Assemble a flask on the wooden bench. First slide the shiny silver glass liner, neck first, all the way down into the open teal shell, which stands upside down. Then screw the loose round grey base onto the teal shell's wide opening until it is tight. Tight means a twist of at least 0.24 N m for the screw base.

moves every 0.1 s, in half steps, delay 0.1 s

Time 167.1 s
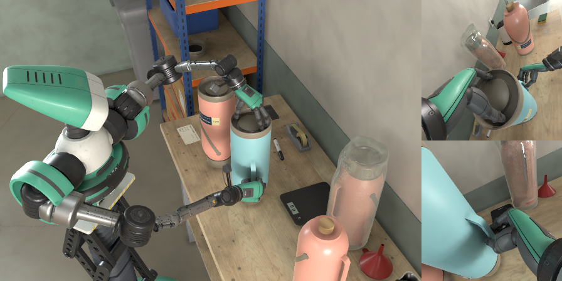C543 R527827550513550585599499485005t515532624i520550624m505555625r488553622l472552609e434777462 L525773572500600500416500554096t515509624i524398626m507397625r490460566l479461559e447759638

Lt500492501i500503500m500506501
Rt501524491i500493497m500490495 Li500508500m500511501
Li500508499m500511500
Lt500499500i500494498m500504500
Lt500491501i500497500
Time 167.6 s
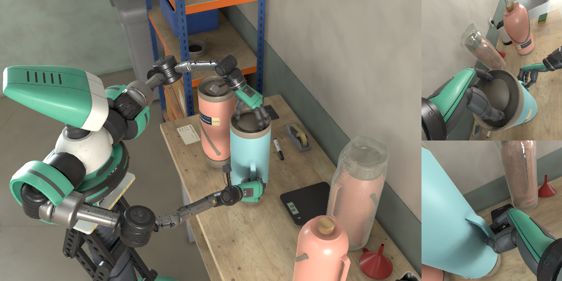C543 R527827550513550585599499485005t515532624i520550624m504555625r488553622l472552609e434777462 L525774572500600500416500554085t515504624i524404625m507404625r490460566l479461559e447759638

Lt501474501i499507502m500510500r500500497l500500498
Lt502458498i499520503m499519499
Lt502455495i499521502m499524498r500500497l501500497
Lt502455494i499520501m499526497r500500497l501499497
Li498520501r500500497
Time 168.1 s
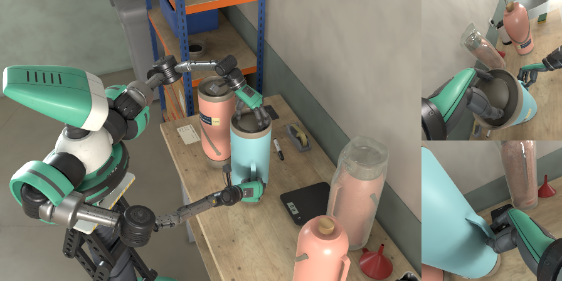C543 R527827550513550585599499485005t515532624i520550624m504555625r488553622l472552609e434777462 L525774572500600500416500554081t515499625i524404627m506403625r490460563l479461556e447759638

Lr500500497l500500498
Lm500525497r500500497l500500498
hold
L502502501500502500500r500499497l500499498
L502506501500506500500
L504508501500508500500
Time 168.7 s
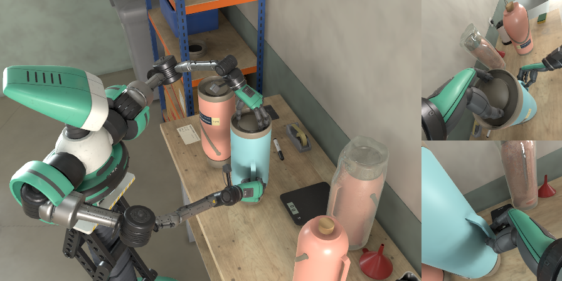C543 R527827550513550585599499485005t515532624i520550624m504555625r488553622l472552609e434777462 L525774572500600500417500555081t515499625i524404626m506403625r490460559l479460553e447759638

L502508501500510500500r499499499l500499498
L502508501
L502508501499504502500
Lt499456494r500499499
hold
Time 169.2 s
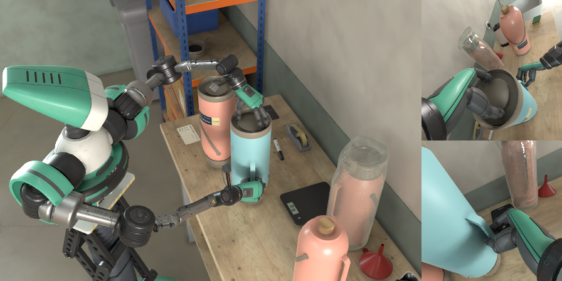C543 R526827550513550585599499485005t515532624i520550624m504555625r488553621l472552609e434777462 L525774573500600500420500560081t517499625i523404626m505404625r490458557l478459551e447759638

hold
L503508499500506500500
L503508499500512500500t497456494m502525498r500499500
L503508499499514502500
L503508499499512502500
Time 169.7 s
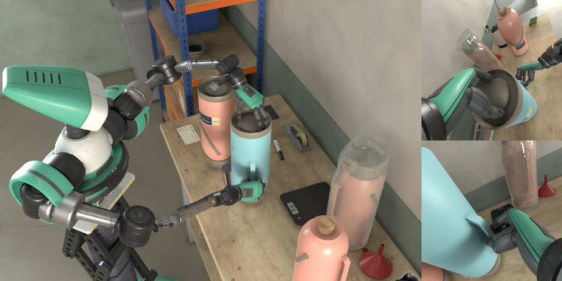C543 R526827550513550585599499485005t516532624i520550624m504555625r488553621l472552609e434777462 L525774573500600500422500563081t517499625i523404626m505404625r490457556l478459551e447759638

L501508498500510500500
hold
Rt500524491i500494497m500489494r501493497 Lt496456494
hold
hold
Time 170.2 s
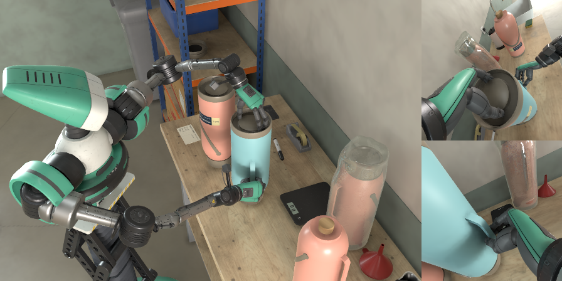C543 R526827550513550585599499485005t516532624i520549623m503555625r488553621l472552609e434777462 L525774573501600500425501566081t516499625i523404626m505404625r490457556l478459551e447759638

Ri500496498m502491495 L503508499502508501500
L503508499502514501500
L500508500499516502500
L500508500499516502500
L500508500499512502500t496456494
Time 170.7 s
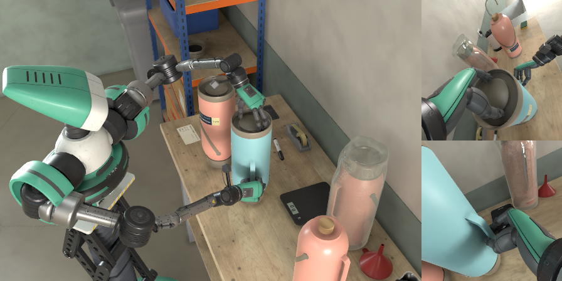C543 R526827550513550585599499485005t516532624i521549623m504555625r487553621l472552609e434777462 L525774573501600500431500572081t515499625i523404626m505403625r490457556l478459551e448758638

hold
hold
L501508498500508500500
L501508498500514500500
Rt499525491i500496499m501490495 L503508499501516503500
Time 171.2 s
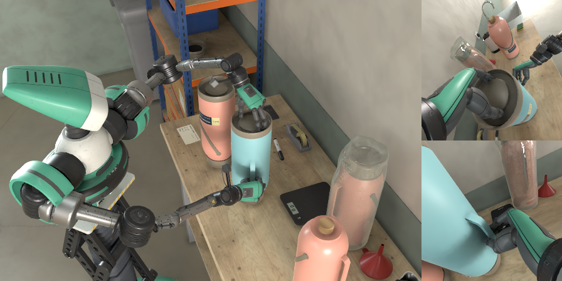C543 R526827550513550585599499485005t516532624i521549623m504555625r487553621l472552609e434777462 L525774573501600500435501576081t514499625i523404626m505403625r490457556l478459551e448758637

L503508499499514502500
L500508500500510500500
L500508500
hold
hold
Rt499513496i500498499m500495497r501497499
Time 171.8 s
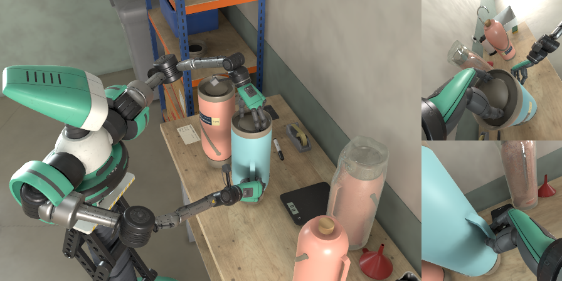C543 R526827550513550585599499485005t515531624i521549624m504554625r488553621l472552609e434777462 L525774573501600500438500579081t514499625i523404626m505403625r490457556l478459551e448758637

Rt500501500i500499500m500499500r500499500
Rt500499500i500501500m500501500r500501500l500501500
Rt500499500i500502500m500502500r500502500l500502500 L501508498499504502500
Rt500500499i500503500m500503500r500504500l500503500
Rt500499499i500504500m500504500r500504500l500504500
Rt499495499i500514501m500511500r500509500l500510500
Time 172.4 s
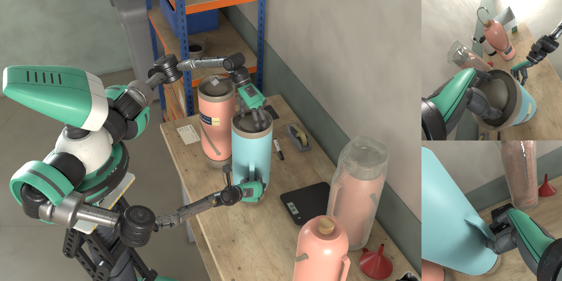C543 R526827550513550586599500485012t516527624i521551624m504557625r488555621l472554609e434777462 L525774573501600500439501579081t511499625i523404626m506403625r490457556l478459551e448758637

Rt499489500i500520502m500515501r500514500l500521500
Rt499482500i500523502m500518501r500518501l500519501 Lt502457494i498519501m501527497
Rt500487500i500517500m500514500l499517500
Rt500495500i500510500m500509500r500512500l501511499 Lt504457494
Rt500502500r500507500
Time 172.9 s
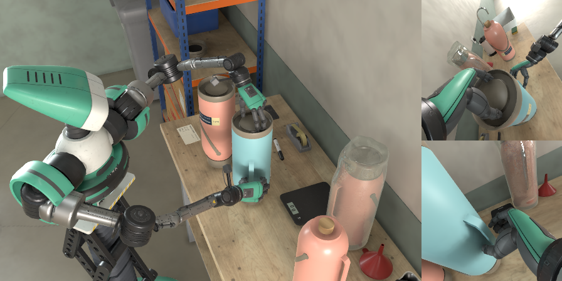C543 R527827550513550586599500485052t515510624i521577625m504578625r488575622l471578610e434777462 L525774572501600499439501580081t510499624i524405626m507403625r490457556l478459551e448758637

hold
Rl500501500 Lt506457495i498518501m500526498
hold
Lt507459496i497517501m500525498
hold
